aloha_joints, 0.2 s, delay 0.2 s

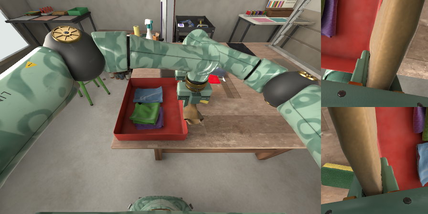R joints 94 20 -77 72 122 -122 -88, 596 -121 134, -1 -1 -100, -1 100 0, 19. L joints 113 -10 -104 71 134 -93 106, 476 -116 138, 1 -1 -100, -1 -100 1, 19. Torso joints 246. Base. Head 0 50. Camera 183 0 495, 64 0 -77, 0 -100 0
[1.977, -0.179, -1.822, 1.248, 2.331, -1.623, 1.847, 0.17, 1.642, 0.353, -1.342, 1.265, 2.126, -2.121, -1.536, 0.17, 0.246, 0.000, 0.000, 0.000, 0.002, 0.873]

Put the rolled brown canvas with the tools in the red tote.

[1.979, -0.181, -1.824, 1.244, 2.337, -1.625, 1.858, 0.10, 1.641, 0.355, -1.340, 1.265, 2.124, -2.121, -1.541, 0.15, 0.246, 0.000, 0.017, 0.000, 0.003, 0.873]
